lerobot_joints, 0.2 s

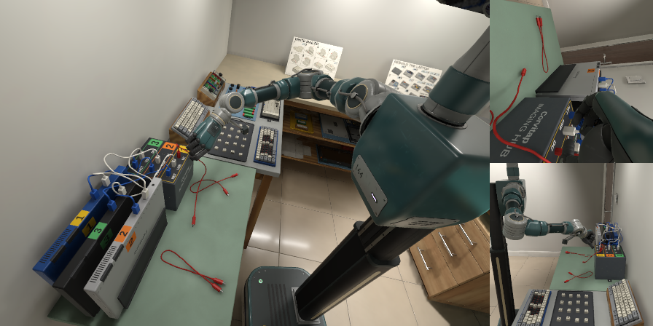R joints 14 73 -30 108 103 -33 -94, 518 -259 185, 65 2 -76, 5 100 7, 12, tips 17 28 106, 18 66 108, 7 44 74, -10 41 66, -22 39 60. Torso joints 793. Base. Camera 440 328 716, -14 -72 -68, -99 4 16
{"j1.pos": 14.5, "j2.pos": 73.0, "j3.pos": -30.1, "j4.pos": 108.3, "j5.pos": 103.4, "j6.pos": -32.8, "j7.pos": -94.4, "grip.pos": 13, "thumb_x.pos": 17.4, "thumb_y.pos": 27.6, "thumb_z.pos": 105.9, "index_x.pos": 17.7, "index_y.pos": 66.0, "index_z.pos": 107.5, "middle_x.pos": 6.6, "middle_y.pos": 44.0, "middle_z.pos": 74.3, "ring_x.pos": -10.2, "ring_y.pos": 40.7, "ring_z.pos": 66.0, "little_x.pos": -21.5, "little_y.pos": 39.3, "little_z.pos": 59.8, "t1.pos": 792.7, "forward.pos": 0.0, "left.pos": 0.0, "turn_left.pos": 0.0}

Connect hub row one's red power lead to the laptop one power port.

{"j1.pos": 19.5, "j2.pos": 73.0, "j3.pos": -36.5, "j4.pos": 110.5, "j5.pos": 92.6, "j6.pos": -32.0, "j7.pos": -74.4, "grip.pos": 13, "thumb_x.pos": 17.7, "thumb_y.pos": 27.4, "thumb_z.pos": 105.9, "index_x.pos": 17.4, "index_y.pos": 66.6, "index_z.pos": 108.1, "middle_x.pos": 6.6, "middle_y.pos": 44.0, "middle_z.pos": 74.5, "ring_x.pos": -10.2, "ring_y.pos": 40.7, "ring_z.pos": 65.8, "little_x.pos": -21.3, "little_y.pos": 39.3, "little_z.pos": 59.4, "t1.pos": 794.3, "forward.pos": 0.0, "left.pos": 0.0, "turn_left.pos": 0.0}
